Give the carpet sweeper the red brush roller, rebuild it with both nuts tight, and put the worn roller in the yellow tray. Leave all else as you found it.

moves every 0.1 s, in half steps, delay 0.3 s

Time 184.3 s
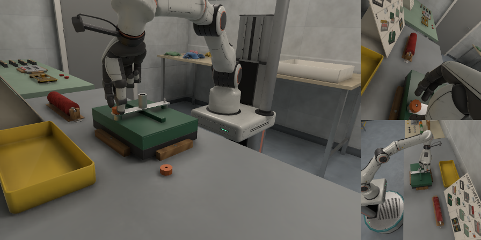C521 R458553411501600499456501590043t521534677i534599678m509598678r486557594l470556584e524494476

Rt500503500i500499500m500498500
Rt500506500i500496500m500495500
hold
Rt500505500i500496500m500495500
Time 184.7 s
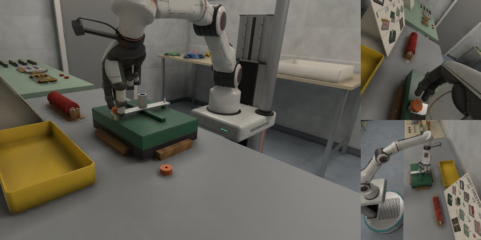C521 R458554411501600500456501590042t521534677i534599678m509598678r486557594l470556584e524494476

Rt500505500i500496500m500495500
Rt500505500i500496500m500495500
Rt500505500i500496500m500495500
Rt500500499i500496500m500495500
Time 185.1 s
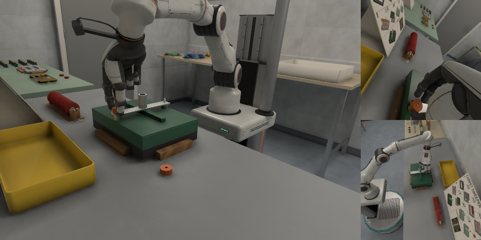C521 R458554411501600500456501590028t521542677i534593678m509591678r486557594l470556584e524494476

Ri500496500m500495500
Ri500496500m500500499
Rt500506499i499500500m500499499
Rt501511498i499499499m500497498r500501496l500500497
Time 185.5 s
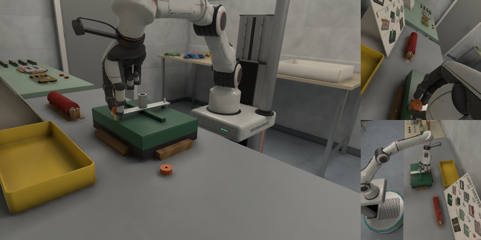C521 R458554411501600500456501590023t521543677i534589678m509586678r486557594l470556584e524494476

R500498503500498500500m500496499r500500496l501500496
R498496504500478500500i500497499r500500496l501501496
R499496506500454500500m500495498r500500496l501501496
R501496504498442501500t501510498i500496499r500500496
R500496503497438503500t500512497i499496499m500495498r500501496l500501497
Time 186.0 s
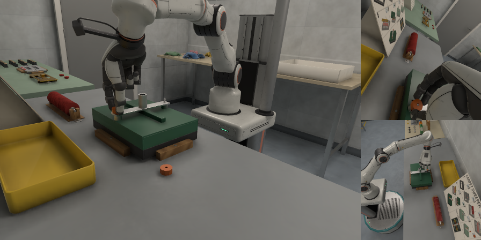C521 R458554411501600500454501589021t522545676i533589678m509585678r486557590l470556581e524494476

R498496504497428503500r500501496l500501497
R498498504498422501500r500501496l500501497
R499498506498418501500r499501496l500501497
R499496506497416503500l500501497
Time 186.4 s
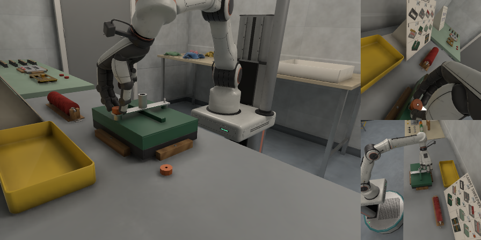C521 R458554411501600500420501560020t522545676i534588678m509585678r486558585l470557577e531482487

R499496506496416501500r499502498l500501498
R498496504496422501500
R498498504496430501500
R498498504496434501500r500502499
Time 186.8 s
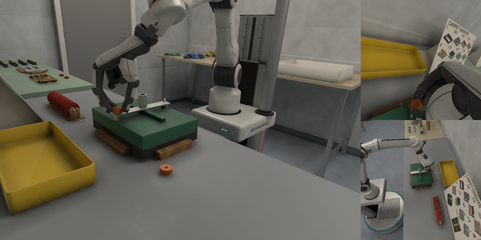C521 R458553411502600501400502493020t522545676i533588678m509585678r486559580l469559573e539468507

R498498504496442501500
R498498504496448501500
R498498504497452500500
R498496504497454500500
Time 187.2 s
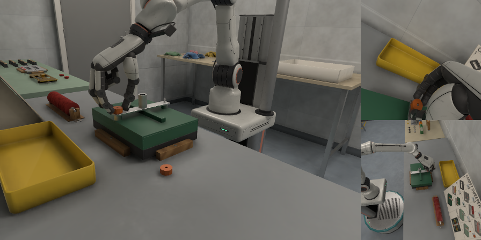C521 R458553412501600501413502450020t522546676i533588678m509585678r486561580l469559572e541466514

R497498503497454500500
R497498503497452500500
R497496503497452500500
R498496501499452498500t498511497i499495499
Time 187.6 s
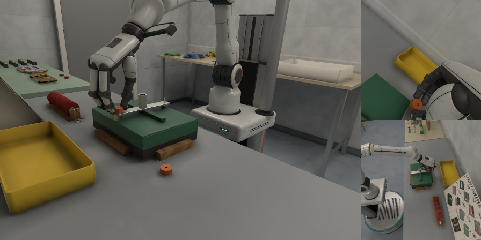C521 R457553411501600501441501419020t522546676i533588678m509585678r486561579l469559572e539465517

R498496501499452498500
R498496501496450498500
R498496501497442497500
R497496500499434498500
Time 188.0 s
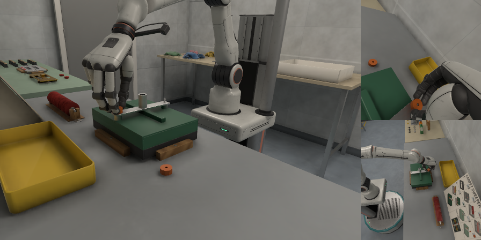C521 R457553411500600501470501405020t522546676i533588678m509585678r486561579l469559572e535467516

R497496500499430498500
R497496500499424498500
R497496500500420497500
R497496500500422497500
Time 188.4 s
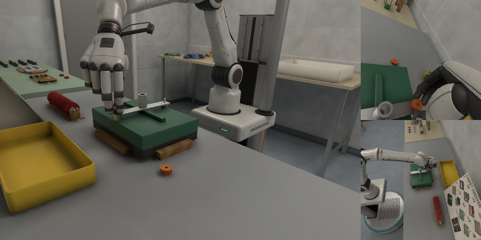C521 R457553411500600500515500401020t521546676i533588678m509585678r486561579l469559572e526471511

R500498500500432497500
R500498500502436499500
R500498500502440499500
R500498500502462499500
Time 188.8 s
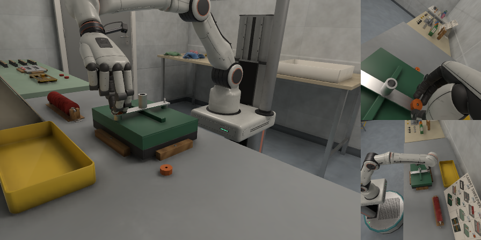C521 R457553411500600499567499426020t522546676i533589678m509585678r486561579l469559572e512483501

R500498500503486497500
hold
hold
R501498502500504500500t499508498m500495498
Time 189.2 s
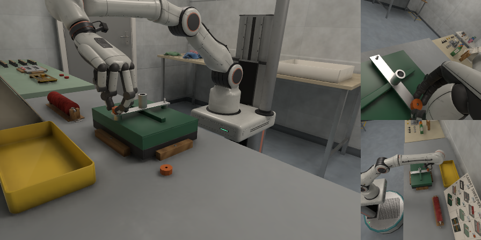C521 R457553411500600499588499453020t522546676i533589678m509586678r486561579l469559572e503496491

R501496502500506500500t500503499i500498499m500498499
R500496503500506500500t500499500i500501500m500501500
R500496503500510500500i500502500m500501500
R500496503500530500500t500499500i500502500m500502500
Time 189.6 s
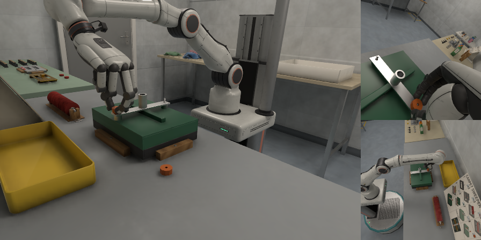C521 R457553411501600500587499451020t521545676i534589678m509586678r486561579l469559572e502497491

R500496503498552501500t500498500i500502500m500502500
R501494504498562501500t500495500i500505500m500506500r500499501l500499501
R501494504498570501500t500491500i500508500m500510500r500496504l501498505
R501496504497578503500i500505500r500497509l500498504
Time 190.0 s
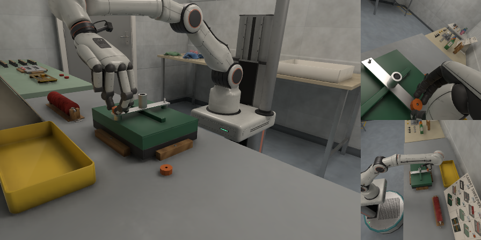C521 R457553411501600501574499433025t521544676i534592678m509588678r486561579l469559572e507489496

R501496504497582503500r500500507l501498507
R504496505497576503500r500500504l500499505
R504496505498570504500r500500503l500500504
R503496503498568504500r500500503l501500502
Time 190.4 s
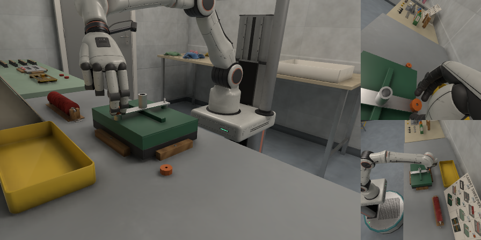C521 R457553411502600501534500406041t521535676i534598678m509598678r486558586l469557577e516478505

R503496503498562504500r500500503l501500502
R503498503498552504500r500500503l501500502
R503498503500548503500r500499502l500500502
R503498503500548503500r500499502l500499501
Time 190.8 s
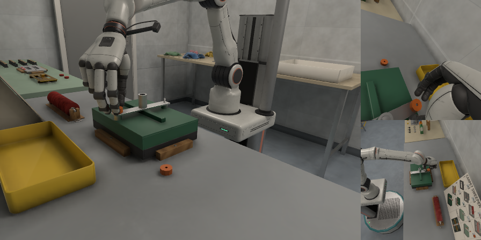C521 R457552411502600500475501403042t521535676i534598678m509598678r486558591l469556582e532468515

R504498502500546503500
R504498502503546503500
R503498500503546503500
R503498500501546502500
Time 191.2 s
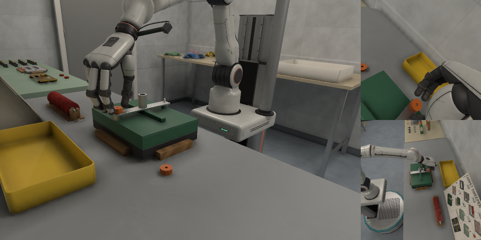C521 R457553412502600499445500416042t521535676i534598678m509598678r486557594l469556584e537466517

R501498502501546502500
R501498502501552502500
R501498502503560503500
R501498502504564502500
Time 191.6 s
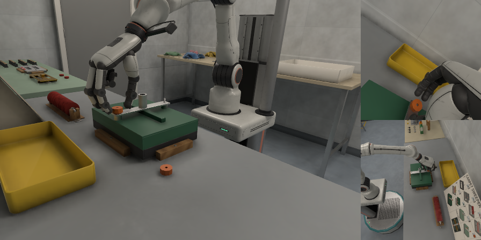C521 R458553412502600499420501441042t521535676i534598678m509598678r486557594l469555584e541465517

R503500500503570500500
R503500500503580500500
R502500499504586502500
R502502499506584501500
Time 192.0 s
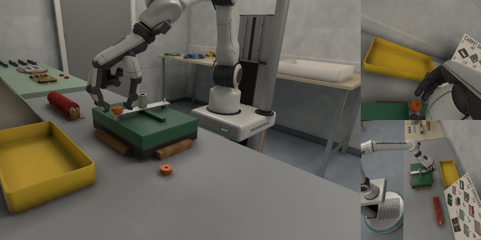C521 R458553412502600498401501490042t521535676i534598678m509598678r486557594l469555584e540467509

R501504502504582499500
R501502502503578497500
R500502500503568497500
R500502500503562497500
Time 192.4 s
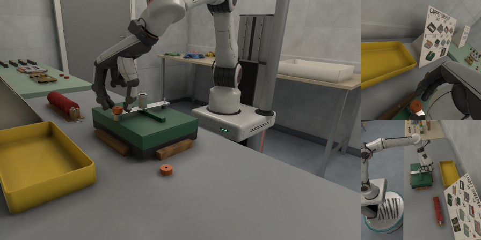C521 R458553411500600499411501545042t521535676i534598678m509598678r486557594l469555584e536474497

R501502502503558497500
R501504502502542499500
R501504502502518499500
hold
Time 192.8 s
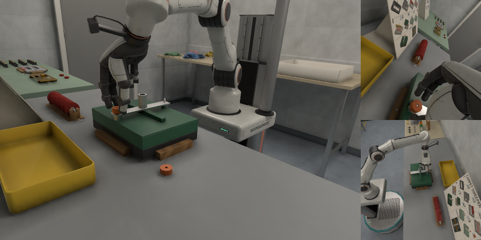C521 R458553411500600499444501583042t521535676i534598678m509598678r486557594l469555584e528487481

hold
R500500503t500503500i500496500m500496500
Rt500505500i500495500m500494500
Ri500494500m500494500
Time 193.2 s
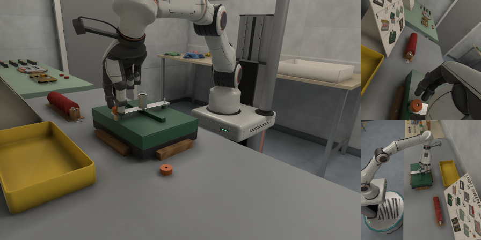C521 R458553411500600500456500590042t521535676i534598678m509598678r486557594l469555584e524494476

Rt500504500i500494500m500494500
Rt500503500i500494500m500494500
Rt500504500i500494500m500494500
Rt500504500i500494500m500494500
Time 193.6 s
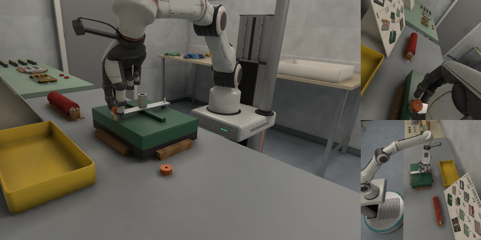C521 R458553411501600500456500590031t521539676i534592678m509592678r486557594l469555584e524494476

Rt500504500i500499499m500499499
Rt500502499i499497499m500497498l501500500
Rt500507498i499495499m500495498r500501497l501501498
Rt501511497i499492498m500493497r500500496l501501496
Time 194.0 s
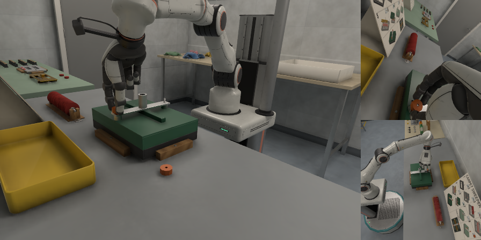C521 R458553411501600500456500590023t522543677i534587679m509587679r486557594l469555584e524494476

Rt501511497m500493497r500500496
R500498503500496500500t501511497r500500496l501501496
R501498504500474500500r500500496l501501497
R501496504500452500500r500500496l501501497
R501496504498444501500r500501496l500501497
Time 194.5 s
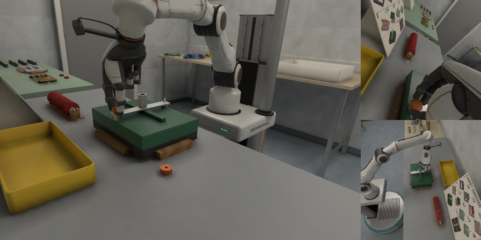C521 R458553411501600500456500590021t522544676i534586678m509586678r486557590l470556581e524494476

R501498504498438501500
R501498504498430501500r499501496l500501497
R501496504497422500500
R501498504497418500500t500511497r499501497l500501497
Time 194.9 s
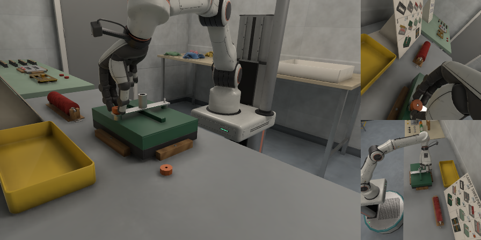C521 R458554411501600501431500573021t522544676i534586678m509585678r486557585l470558576e530484484

R501498504498416501500
R501496504497414503500r500502498
R501498504496424501500
R502498506497430500500
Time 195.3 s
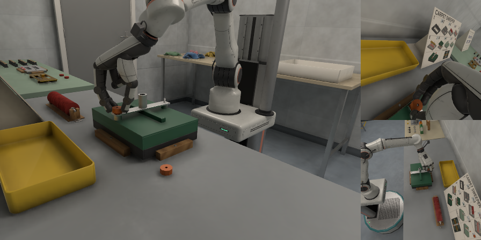C521 R458553411501600501401501516020t522544676i534586678m509585678r486559581l469559573e538470504

R501498504497436500500
R499498506497442500500
R499498506497450500500
R499498506497452500500
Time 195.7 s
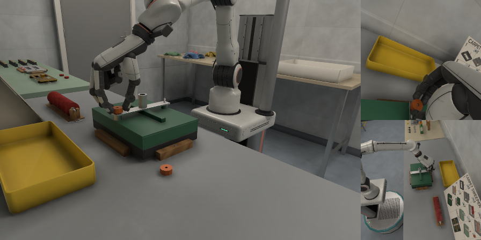C521 R458553411501600502406501465021t522544676i534586678m509586678r486560579l469559572e541466513

R499498506497454500500
R499498506497454500500
R499498506499454498500
R498498504499454498500
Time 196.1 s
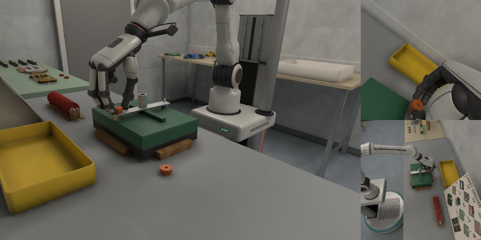C521 R458553411500600501428501430021t522544676i534586678m509586678r486560579l469559572e540465517

R498498504497452497500
R498496504497452497500
R498496504499448498500
R498496504499440498500
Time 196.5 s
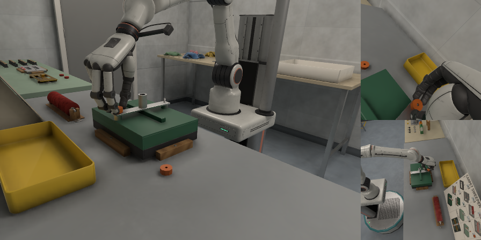C521 R457553411500600501457501410021t522544676i534586678m509586678r486560579l469559572e537466517

R498498501499434498500
R498498501499430498500
R498496501500426497500
R497496503500422497500
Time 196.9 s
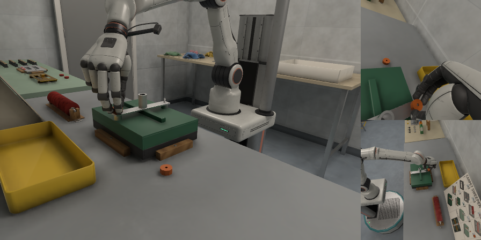C521 R457553411500600500497500400021t522544676i534586678m509586678r486560579l469559572e529469513

R498498501500424497500
R498498501502430499500
R498496501503436497500
R498498501503442497500
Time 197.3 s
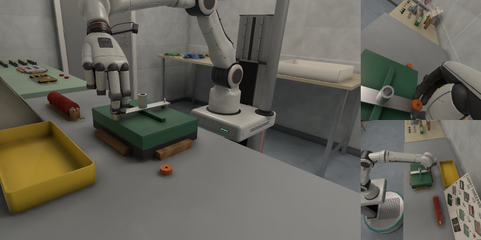C521 R457553411500600499550499413021t522544676i534586678m509586678r486560579l469559572e516479504

R498498501503466497500
R500498503502488499500
R500498503502498499500
hold
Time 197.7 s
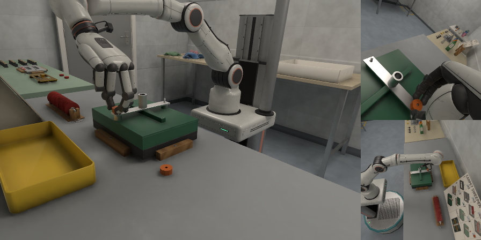C521 R457553411500600498585499448021t523544676i535586678m509586678r486560579l469559572e504494493

Rt499510497m500495498r499501500
Rt499508498i498494498m500496499
R500498503500502500500t500503499i499498499m500499499r500501500
R500498503500506500500t500499500i500501500m500501500r501500500
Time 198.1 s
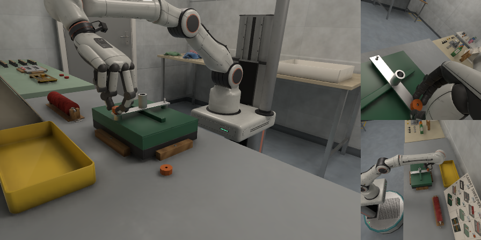C521 R457553410501600499588499453021t523544676i535586678m509586678r486560579l469559572e502497491

R500496503500506500500t500499500
R500496503500510500500t500498500i500502500m500501500
R500498503500532500500t500498500i500502500m500502500
R501496504498552501500t500494500i500507499m500507499r499499502l500499502
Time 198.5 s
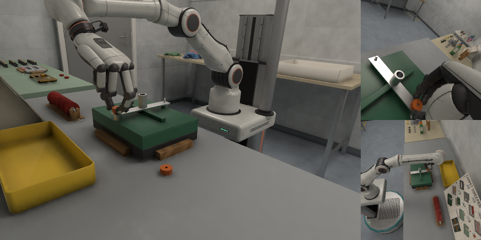C521 R457553411501600500587499450024t522543676i534588679m509588678r486560580l469559572e503496491

R499494506498562501500t500492501i500510500m500510500r499498506
R501494504498570501500t499495500i499507500r500498505l500499506
R501496504497578503500t499498500r500498509l500498504
R504494505497580503500l501498508
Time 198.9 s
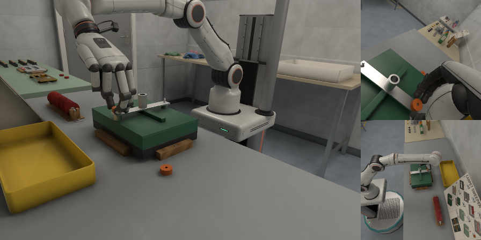C521 R457553411501600501570499428033t522538676i534593678m509593678r486559581l469559573e507489496

R504494505497574503500r500500506
R503496503498568504500r500500503l501499505
R503496503498566504500r500500502
R503496503498560504500
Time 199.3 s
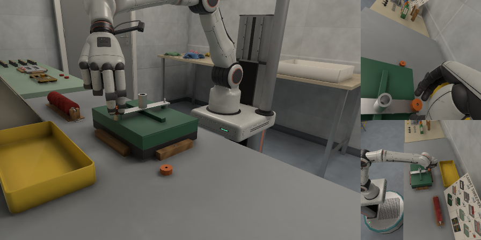C521 R457552411502600501519500402042t522535676i533598678m509598678r486557591l469556581e520474508

R504498502500554503500
R504498502500548503500
R503498503500546503500
R503498503500546503500
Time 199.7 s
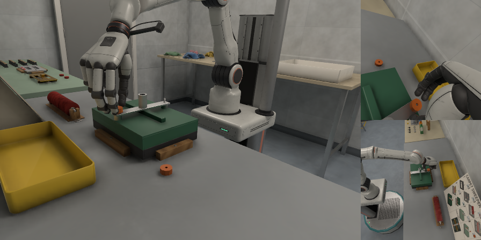C521 R457552411502600500471501404042t521535676i533598678m509598678r486557594l470555584e532468515

R504498502501546504500
R504498502503546503500
R503498500501548502500
R503498500501546502500
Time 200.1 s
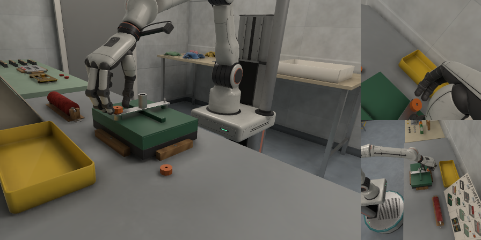C521 R457553412502600499439501421042t521535676i533598678m509598678r486557594l470555584e538465518

R503498500501552502500
R501498502501560502500
R501498502504566502500
R503498500504570502500
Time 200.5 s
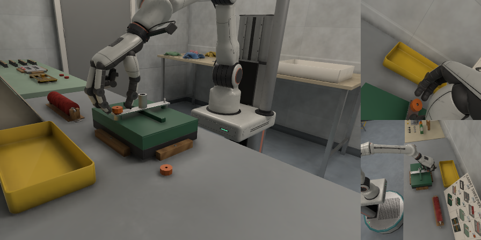C521 R458553412502600499415501448042t521535676i533598678m509598678r486557594l470555584e541465517

R502500499503580500500
R502500499503588500500
R503502500504584499500
R503502500504580499500
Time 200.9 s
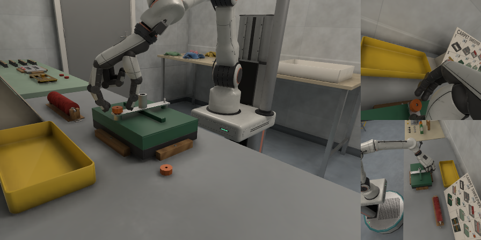C521 R458552412501600498400501498042t521535676i533598678m509598678r486557594l470555584e540467510

R502502499504576499500
R500504500504568499500
R501504502503560497500
R500502503503556497500
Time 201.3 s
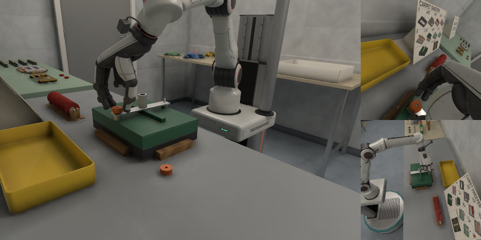C521 R458552411500600498418501558042t521535676i533598678m509598678r486557594l470555584e534476493

R501502502502544499500
hold
R503502503500504497500
hold
